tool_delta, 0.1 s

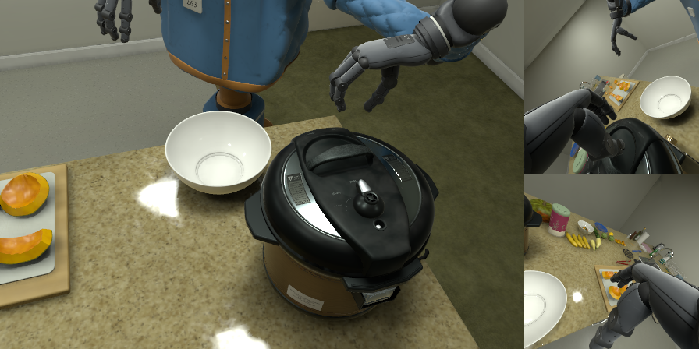R -221 453 784, 0 100 0, -47 0 -88, 96, tips 17 -13 122, 29 106 124, 6 107 125, -18 107 121. L 182 459 573, -24 96 -17, 97 24 -2, 38, tips 17 -20 123, 26 -73 124, 6 -75 124, -15 -77 121. Camera 824, 4 76 65, 100 -5 0

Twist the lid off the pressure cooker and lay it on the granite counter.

R500500500 L493499502495499519504t499502500i500497501m500499500r500500500
